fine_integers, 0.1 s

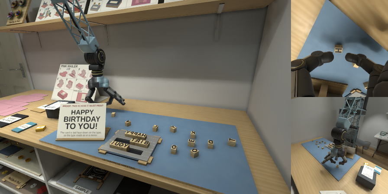R 745 277 60, 0 0 -100, 41 -91 0, 26, tips 0 -26 158, 30 125 157, 0 24 161, -30 125 157. Camera 16 -167 374, 92 23 -31, 23 -97 -3
74504,27688,6037,30703,6586,-59,2643,0,-2580,15794,3034,12455,15702,0,2393,16057,-3034,12478,15680

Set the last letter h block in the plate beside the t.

74445,27716,5537,30731,6536,-38,2630,0,-2554,15795,3034,12455,15678,0,2338,16047,-3034,12553,15650
